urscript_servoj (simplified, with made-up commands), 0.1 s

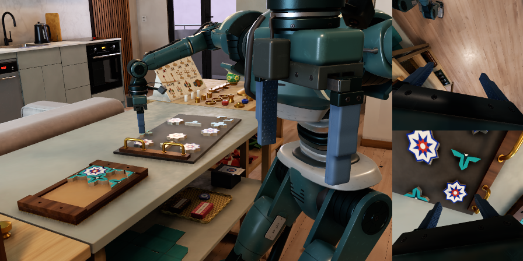R joints 81 102 -100 102 88 -71 11, 288 -558 84, 0 0 -100, 19 98 0, 78. L joints 2 109 12 100 111 -100 13, 358 472 339, 0 0 -100, 0 100 0, 110. Torso joints 389. Base. Camera 589 792 479, -34 -89 -29, -93 36 -3
right: servoj([1.4196, 1.7843, -1.7469, 1.7739, 1.5358, -1.2450, 0.1833])
right: rq_move(75)
left: servoj([0.0271, 1.8993, 0.2140, 1.7381, 1.9402, -1.7420, 0.2301])
left: rq_move(0)
set_torso([0.389])
set_base([0.000, 0.000, 0.0000])

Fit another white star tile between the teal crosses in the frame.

right: servoj([1.3930, 1.7629, -1.8069, 1.7361, 1.5296, -1.1652, 0.1522])
left: servoj([0.0256, 1.8987, 0.2131, 1.7389, 1.9393, -1.7401, 0.2304])
set_base([0.000, 0.000, -0.0001])
